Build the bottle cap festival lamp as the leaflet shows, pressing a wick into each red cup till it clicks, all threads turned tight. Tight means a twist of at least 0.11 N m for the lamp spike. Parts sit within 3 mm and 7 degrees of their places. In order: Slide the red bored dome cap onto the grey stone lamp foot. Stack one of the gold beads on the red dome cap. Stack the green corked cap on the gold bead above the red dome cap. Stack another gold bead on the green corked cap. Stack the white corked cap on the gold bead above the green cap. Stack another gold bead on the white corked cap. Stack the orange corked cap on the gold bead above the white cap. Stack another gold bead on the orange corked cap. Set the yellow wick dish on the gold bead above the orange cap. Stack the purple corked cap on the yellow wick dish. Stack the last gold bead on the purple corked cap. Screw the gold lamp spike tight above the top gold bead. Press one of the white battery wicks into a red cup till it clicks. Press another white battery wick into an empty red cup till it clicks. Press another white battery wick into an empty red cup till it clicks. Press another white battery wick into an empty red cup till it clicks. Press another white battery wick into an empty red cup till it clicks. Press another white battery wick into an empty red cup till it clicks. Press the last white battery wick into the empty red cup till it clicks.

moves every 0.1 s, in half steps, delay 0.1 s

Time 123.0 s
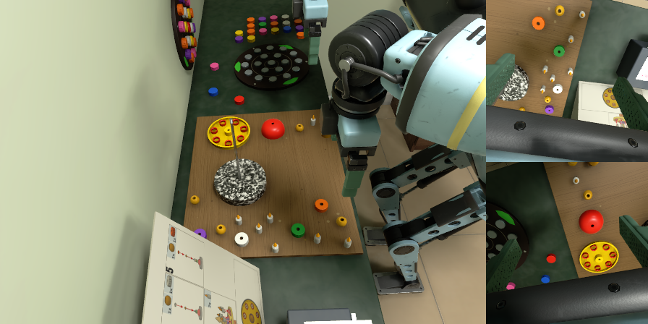C550 R532620434500600500498500400110e551579508 L535617341501600500498500400110e592565288

hold
R500496500e496506499 L500496500
R500482500e487516496 L500482500e510472507
R500468500e484512493 L500466500e516450513
R503454500e487500490 L501452501500500503500e517440514
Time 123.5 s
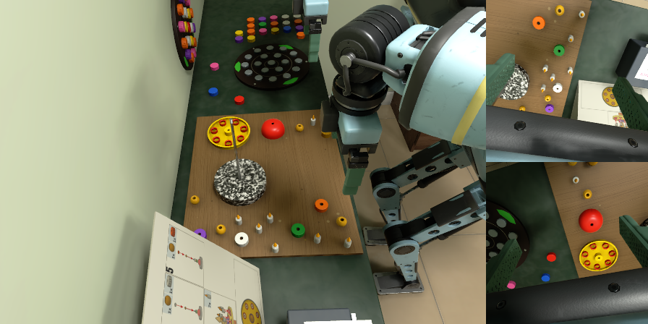C550 R532617434500600500498500400110e550581508 L535614341500600500498500400110e592563289

R503446500500500503500e491490489 L503448500e514440511
R500444500e496480490 L503446500e514440511
R500456500e500476492 L500454500e510446510
R501462501e501476493 L500460500e507450507
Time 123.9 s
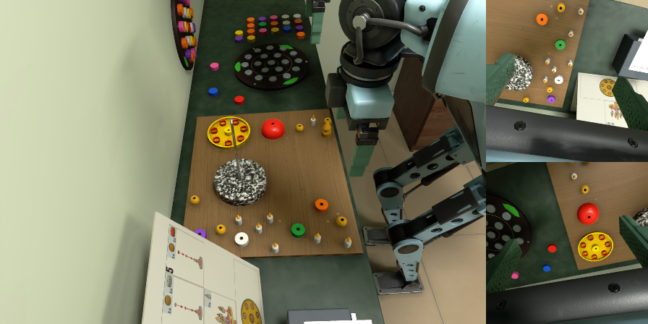C550 R533606434498600500498500400110e548578506 L536603341499600500498500400110e596550292

R500458500e504472493 L500458500e509448508
R500456500e506468494 L500456500e509446508
R503460500e507470493 L501460499e509448508
R501462499e508470494 L500460500e509448508
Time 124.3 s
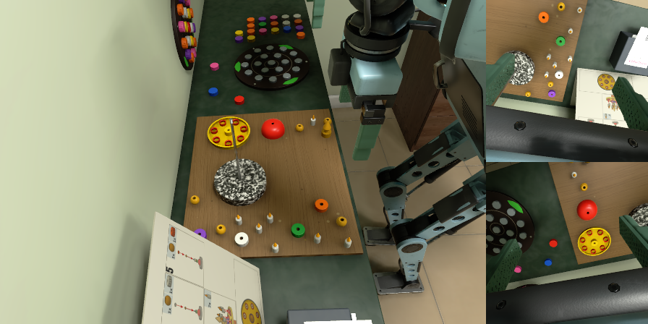C550 R533595434498600500498500400110e549571504 L536592341499600500498500400110e598536294

R499466501e510472493 L500464500e507450510
R499470501e511476494 L499472501e504450510
R497484500500500497500e511484494 L497484500e499454510
R496502499e506500494 L494500500500500497500
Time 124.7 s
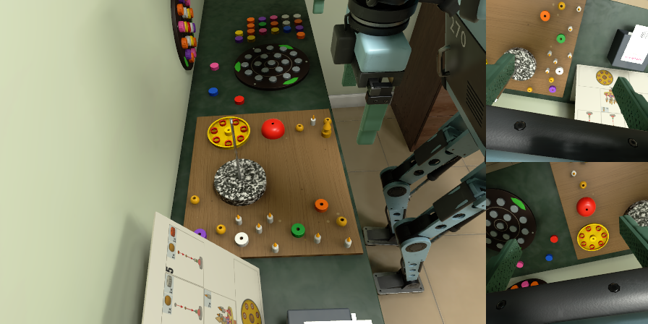C550 R533589434498600500498500400110e551566503 L536586341499600500498500400110e599527296

Re499510496
hold
hold
hold
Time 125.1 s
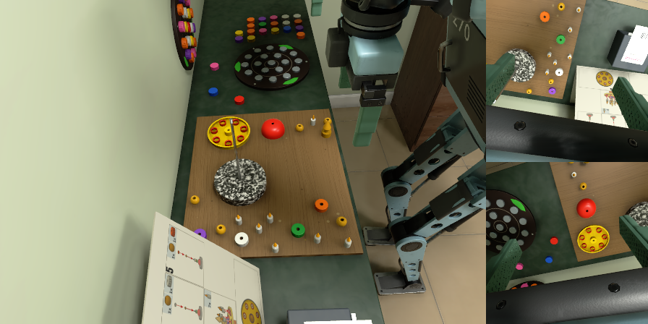C550 R532591434500600500498500400110e552567502 L535587341501600500498500400110e597525297

hold
B500503500
B501508500
B503514500
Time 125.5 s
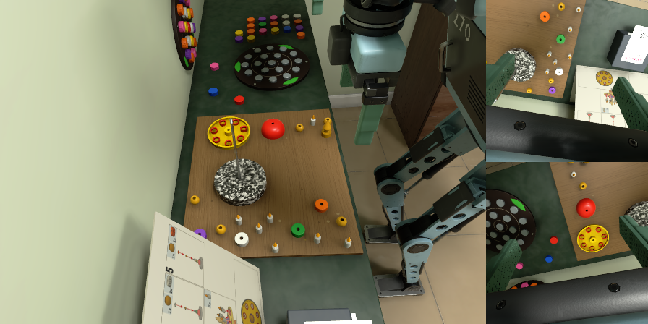C550 R532590433500600500498500400110e551567501 L535587340501600500498500400110e598525296

B504520500
B504525500
B504529500
B505532500
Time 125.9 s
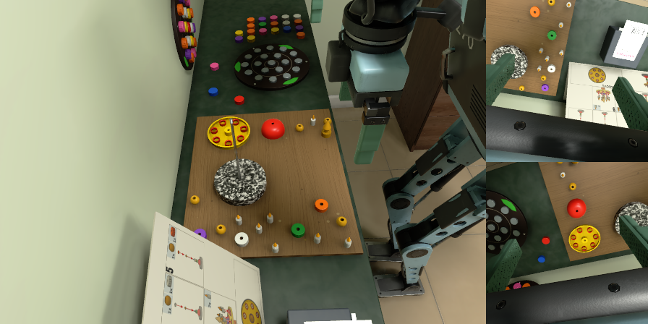C550 R531590425500600500498500400110e550567494 L533587331501600500498500400110e596525289

B506534500
B506536500
B506537500
B506536500
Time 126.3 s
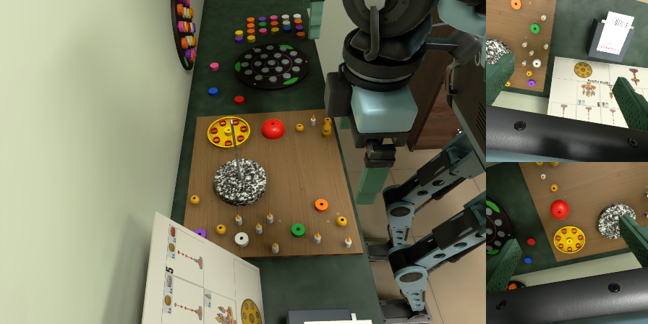C550 R528590410500600500498500400110e547567479 L530587316501600500498500400110e594525274

B505534500
B505531500
B504528500
R500500503 B504523500
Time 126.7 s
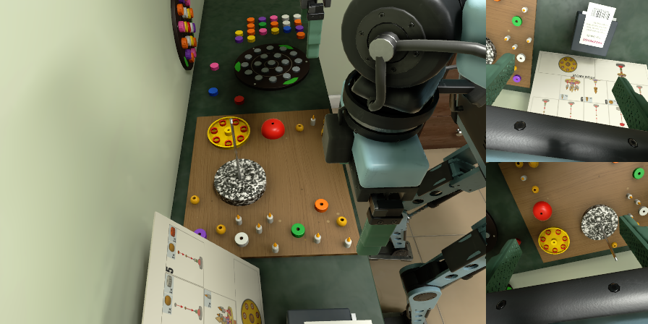C550 R525590395500600500498500400110e545567465 L528587302501600500498500400110e591525259

B503518500
B502513500
B501508500
hold
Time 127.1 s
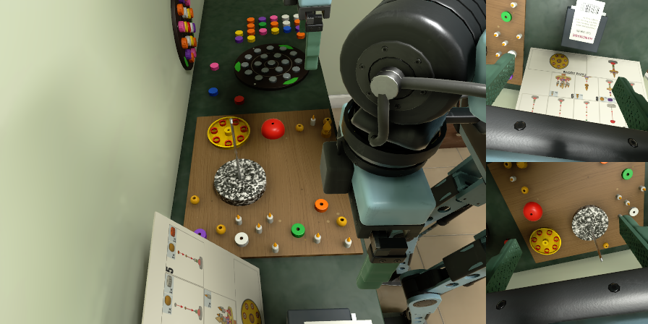C550 R524590388500600500498500400110e543567456 L526587294501600500498500400110e589525250

hold
hold
hold
L499500496
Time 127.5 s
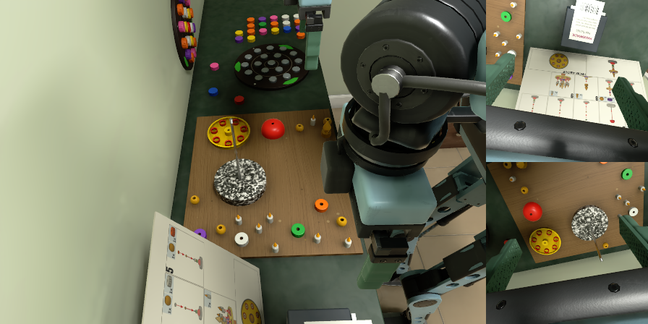C550 R524590388500600500498500400110e543567456 L527587295501600500498500400110e589525250

L500498492501502501500
L500496486500504503500
L500494480499504504500e517500491
L500492475500506506500e523498491
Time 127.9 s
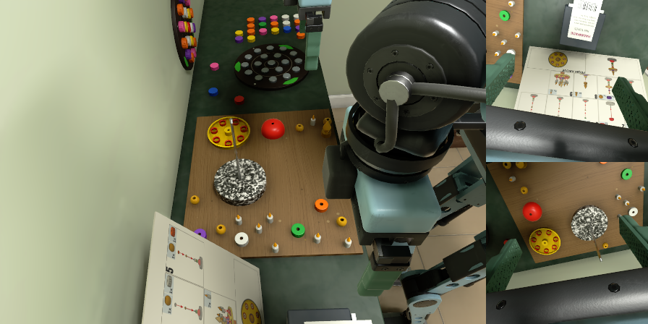C550 R524590388500600500498500400110e543567456 L526586292499600500496500400110e590525249

L501490470501508507500e525502486
L501490465500510508500e528504483
L501490459499512510500e531506483
L502492455499512510500e534510480
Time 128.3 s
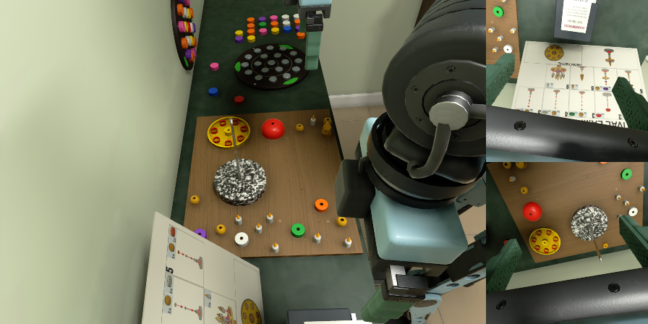C550 R524590388500600500498500400110e543567456 L526584285494600501490500401110e596525246

L504490453499514510500e536512477
L505490449499516510500e539514477
L506492445500518511500e542518474
L508496446500520511500e544524473
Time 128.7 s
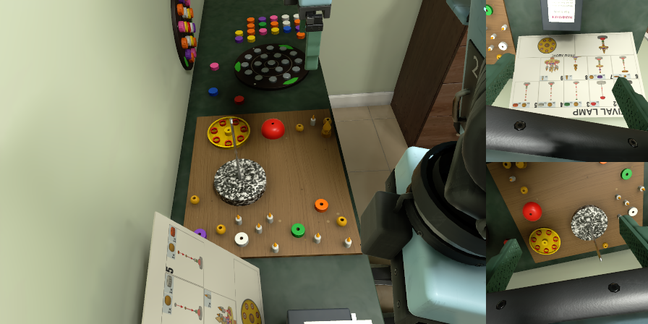C550 R524590388500600500498500400110e543567456 L527582275486599502479499402110e604528242

L508496446499524513500e544528473
L509504448496526513500e541532473
L509504450497526514500e542536471
L508508455497528514500e539540471
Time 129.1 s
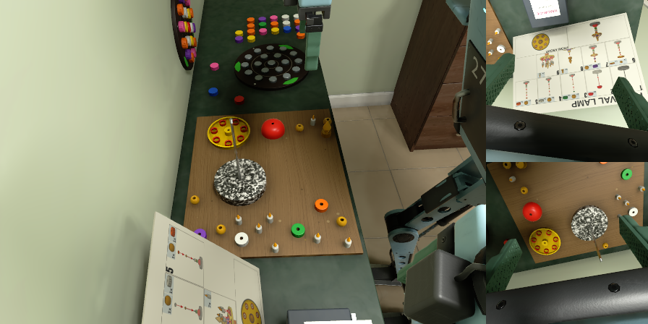C550 R524590388500600500498500400110e543567456 L529582264477597504461495408110e613534235

L507514456495532514500e532546473
L504518462495536514500e531550474
L501522467496538516500e525554474
L498524476495540517500e521558476
